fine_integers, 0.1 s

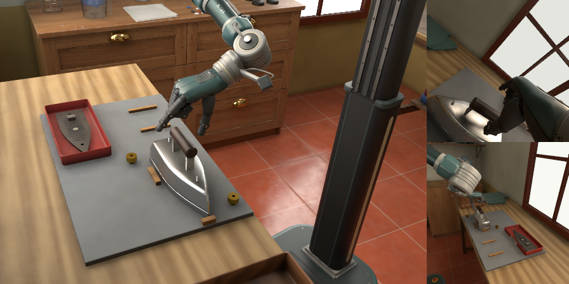R 499 -62 156, 31 -10 -94, 93 -15 32, 60, tips 15 -3 125, 15 100 125, 6 43 74, -10 40 66, -22 39 60. Base. Camera 946 622 669, -51 -66 -55, -81 59 5
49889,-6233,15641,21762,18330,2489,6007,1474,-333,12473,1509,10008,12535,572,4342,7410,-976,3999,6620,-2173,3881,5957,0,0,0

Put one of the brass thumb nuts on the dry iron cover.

51109,-8732,15651,21797,19884,2650,4564,1474,668,12473,1509,8808,12535,570,4340,7397,-981,4002,6621,-2155,3874,5957,0,-3,2
